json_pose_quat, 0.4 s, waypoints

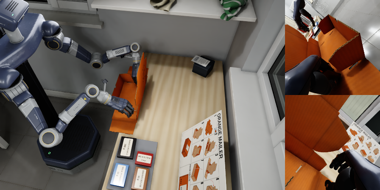R 602 -89 897, 27 2 -96, 96 4 27, 35, tips 15 24 124, 21 72 125, 4 76 125, -12 72 122, -28 75 109. L 600 225 819, 22 -1 -98, -4 100 -2, 0, tips 17 -43 122, 21 -55 125, 5 -56 124, -12 -55 121, -27 -57 109. Base. Camera 854 -754 1872, -15 63 -76, 98 21 -1
{"right": {"position": [0.602, -0.089, 0.897], "rotation": [0.091, 0.686, 0.715, 0.099], "gripper": 0.035, "thumb": [0.015, 0.024, 0.124], "index": [0.021, 0.072, 0.125], "middle": [0.004, 0.076, 0.125], "ring": [-0.012, 0.072, 0.122], "little": [-0.028, 0.075, 0.109]}, "left": {"position": [0.600, 0.225, 0.819], "rotation": [0.111, -0.022, 0.994, -0.006], "gripper": 0.000, "thumb": [0.017, -0.043, 0.122], "index": [0.021, -0.055, 0.125], "middle": [0.005, -0.056, 0.124], "ring": [-0.012, -0.055, 0.121], "little": [-0.027, -0.057, 0.109]}, "base": [0.000, 0.000, 0.000]}

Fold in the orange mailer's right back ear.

{"right": {"position": [0.653, -0.088, 0.844], "rotation": [0.145, 0.676, 0.706, 0.153], "gripper": 0.034, "thumb": [0.016, 0.022, 0.125], "index": [0.021, 0.070, 0.126], "middle": [0.004, 0.071, 0.125], "little": [-0.028, 0.073, 0.109]}, "left": {"position": [0.601, 0.226, 0.803], "rotation": [0.105, -0.022, 0.994, -0.002], "thumb": [0.018, -0.058, 0.116], "index": [0.020, -0.045, 0.122], "middle": [0.005, -0.053, 0.123], "ring": [-0.012, -0.054, 0.121], "little": [-0.028, -0.056, 0.109]}}
